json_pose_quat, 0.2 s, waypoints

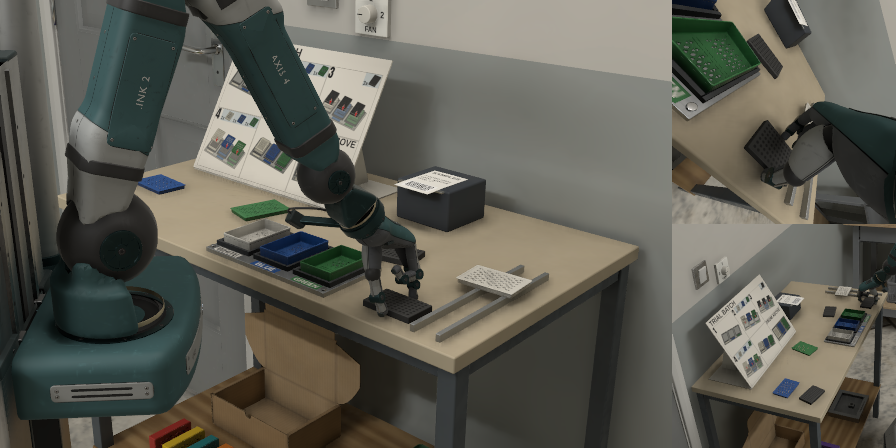R 431 170 16, 16 -18 -97, 74 67 0, 35, tips 16 11 125, 15 79 125, 6 44 74. Base. Camera 248 -1015 581, 7 93 -35, 100 -8 0
{"arm": {"position": [0.431, 0.170, 0.016], "rotation": [0.110, 0.403, 0.907, -0.050], "gripper": 0.035, "thumb": [0.016, 0.011, 0.125], "index": [0.015, 0.079, 0.125], "middle": [0.006, 0.044, 0.074]}, "base": [0.000, 0.000, 0.000]}

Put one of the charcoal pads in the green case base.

{"arm": {"gripper": 0.030, "thumb": [0.016, 0.014, 0.125], "index": [0.015, 0.076, 0.126], "middle": [0.006, 0.044, 0.075]}}
